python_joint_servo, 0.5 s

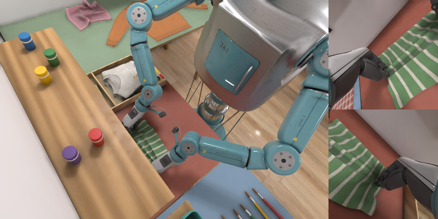R joints 77 19 -121 84 28 -56 107, 511 -100 17, -1 0 -100, 100 -6 -1, 0, tips 15 38 125, 20 52 126, 4 52 126. L joints 51 27 -79 83 18 -56 67, 522 116 17, -1 -1 -100, -100 9 1, 0, tips 16 -38 125, 22 -51 126, 5 -49 124. Torso joints 351. Base. Camera 715 248 866, -39 -35 -85, -79 61 11
right.servo_j([1.347, 0.327, -2.104, 1.470, 0.480, -0.969, 1.865])
right.gripper.move(0.000)
right.move_thumb(0.015, 0.038, 0.125)
right.move_index(0.020, 0.052, 0.126)
right.move_middle(0.004, 0.052, 0.126)
left.servo_j([0.891, 0.475, -1.381, 1.457, 0.309, -0.980, 1.166])
left.gripper.move(0.000)
left.move_thumb(0.016, -0.038, 0.125)
left.move_index(0.022, -0.051, 0.126)
left.move_middle(0.005, -0.049, 0.124)
torso.move(0.351)
base.move(0.000, 0.000, 0.000)

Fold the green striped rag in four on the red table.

right.servo_j([1.425, 0.381, -2.079, 1.622, 0.518, -1.065, 1.856])
right.move_thumb(0.018, 0.070, 0.110)
right.move_index(0.019, 0.032, 0.116)
right.move_middle(0.005, 0.041, 0.120)
left.servo_j([0.923, 0.517, -1.350, 1.594, 0.338, -1.101, 1.164])
left.move_thumb(0.019, -0.069, 0.110)
left.move_index(0.019, -0.031, 0.115)
left.move_middle(0.005, -0.043, 0.121)
